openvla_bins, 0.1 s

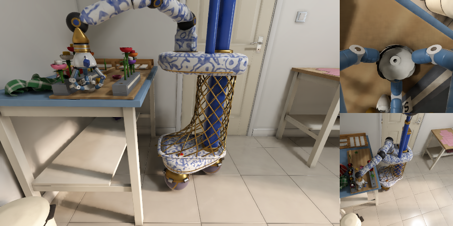R -351 -107 724, -1 92 39, -100 -1 -1, 48, tips 0 -34 135, 27 16 134, -27 16 133. Base. Camera 1015, 1 -92 -39

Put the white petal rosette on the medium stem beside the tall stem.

128 128 128 128 128 128 59 128 127 131 126 126 127 130 127 127 128 128 128
